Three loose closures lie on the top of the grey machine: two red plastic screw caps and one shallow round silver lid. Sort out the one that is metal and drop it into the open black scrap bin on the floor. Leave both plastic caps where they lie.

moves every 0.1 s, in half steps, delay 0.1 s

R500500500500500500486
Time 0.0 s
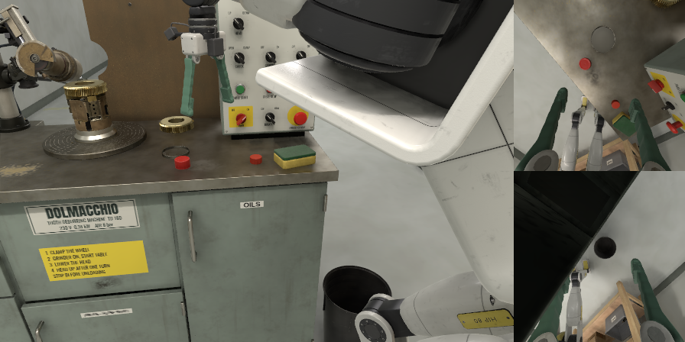C527 R555553498500600500562500579124e620441509 L469562456500600500562500579124e458473387

R500500498495500503500 L495500488
R503502495489498510472 L484500474e481482475
R506504491484498517500 L472500452e470464454
R507504487478498522500 L464498434e464450436
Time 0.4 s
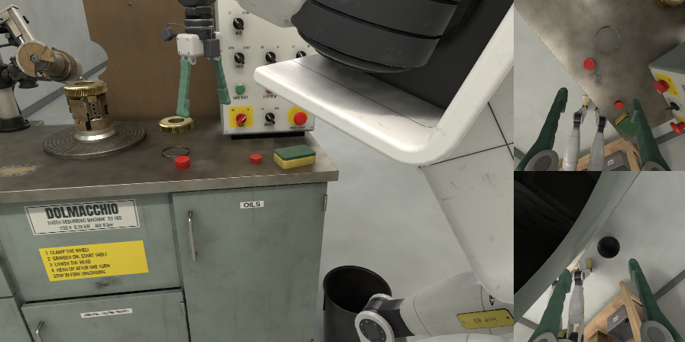C527 R555554497493599493561510579102e629446511 L466562451500600500562500579124e454469381

R506506483476498525500 L459498422e458458426
R503508480475500527500 L455498420e452478423
R499508477475500527500 L453502419e452492423
R495508476477498527500 L453500421
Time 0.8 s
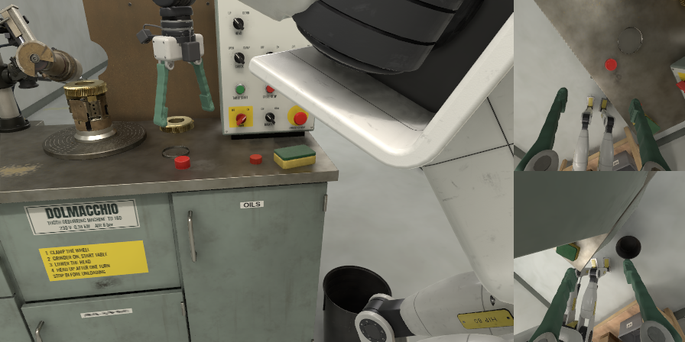C527 R556555492473593474555536575096e650468514 L456562433500600500562500579124e443463364

R491508475479500526500 L456500426
R489508475481500526500 L459500429
R486510472481500526500 L462500434e476496437
R480512471483502527500e531640483 L467500441e482494444
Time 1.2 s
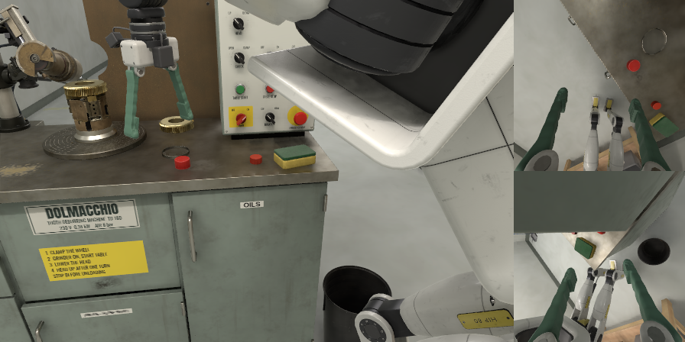C527 R554557487455580461545558568096e663498513 L447562418500600501562500579124e436463349

R476512470485504527500 L471500450e486496454
R471514464485504529500 L476500461
R462514462484504531500 L484500472
R454516460486506532500 L493500486
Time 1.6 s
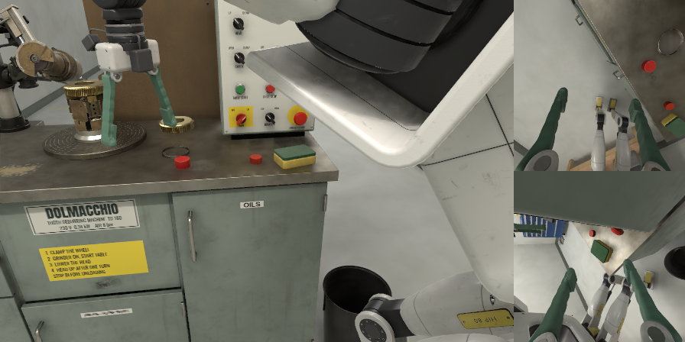C527 R547560479437563454531574559096e667525505 L442562409500600500562500579124e433463340

R444516460490510533500 L497500495
R432518459494512534500
R419520458497514532500 L500500500
R409522460501516531500
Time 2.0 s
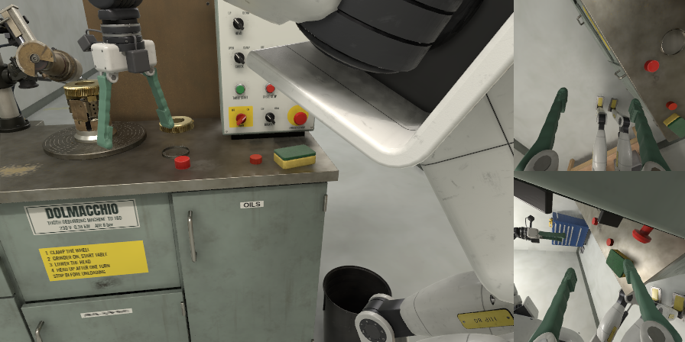C527 R532564470421543457516583553096e665547494 L441561408500600500562500579124e433463339

R404522465504518528500
R399520474507520522500
R398520480512522517500
R396522488516522512500
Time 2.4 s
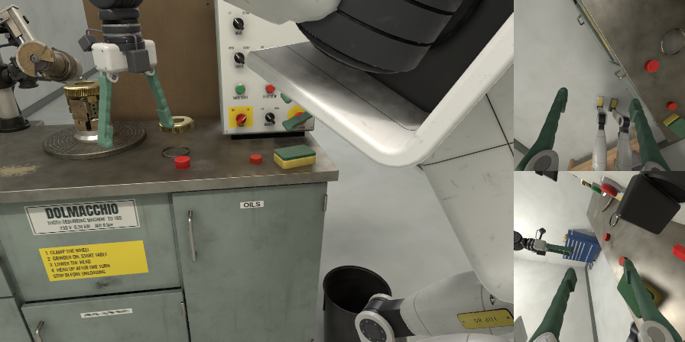C527 R510569464409530471509582556096e651570482 L441561408500600500562500579124e433463339

R397522494517522506500
R395520502518522500500
R396520506519522496500
R396520512523522491500
